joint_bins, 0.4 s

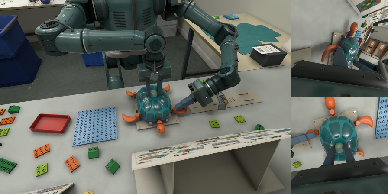R joints 91 16 -90 91 -89 90 -100, 449 -6 898, 0 1 -100, -9 -100 -1, 29. L joints 61 40 -69 80 120 -63 17, 510 80 846, -7 -82 -57, -5 -57 82, 0. Torso joints 325. Base. Camera 874 -155 1316, -68 19 -71, 28 96 -2

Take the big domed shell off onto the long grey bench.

130 128 130 128 130 130 128 0 128 128 128 129 128 128 128 0 128 128 128 128
